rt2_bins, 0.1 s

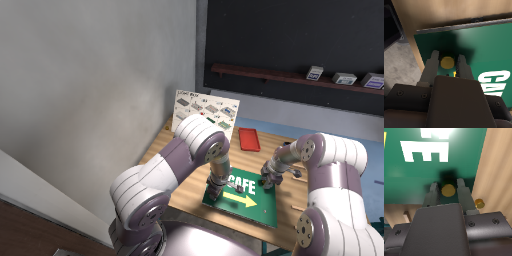R 466 -208 78, 0 0 -100, 98 21 0, 34. L 335 16 77, 1 0 -100, 95 -30 1, 34. Base. Camera 20 25 795, 68 23 -70, 32 -95 0

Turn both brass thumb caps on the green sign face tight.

0 128 128 128 128 128 110 162 128 128 128 128 128 109 162 128 128 128
